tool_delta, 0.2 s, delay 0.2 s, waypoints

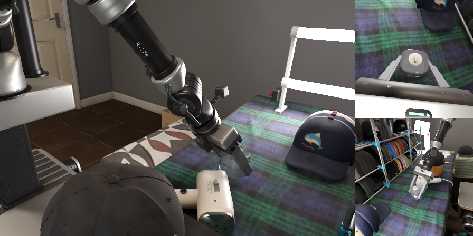R 165 377 577, 53 79 29, 55 -6 -83, 72. Camera 417, 1 40 92, 100 -2 0

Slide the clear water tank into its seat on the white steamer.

R502495481497473479494
